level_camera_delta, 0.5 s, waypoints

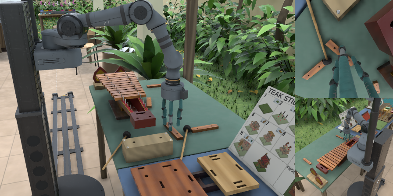R 108 571 1081, 0 100 -1, -94 0 -34, 56. Base. Camera 614, 0 38 93, 100 0 0

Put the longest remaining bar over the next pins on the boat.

R501522500500500499500 B500500500
